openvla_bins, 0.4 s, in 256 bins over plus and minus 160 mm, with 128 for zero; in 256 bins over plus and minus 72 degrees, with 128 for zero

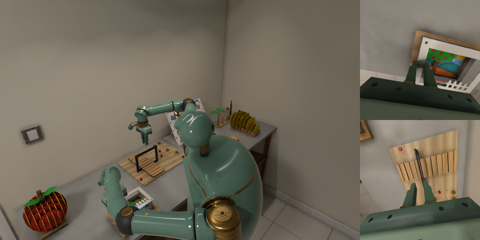R -227 145 1416, 3 91 42, -71 -28 65, 18. L -308 441 1066, 2 90 43, 72 -31 62, 17. Base. Camera 952, -2 -90 -44

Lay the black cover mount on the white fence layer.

128 140 137 129 128 129 43 128 128 128 128 128 128 0 128 128 128
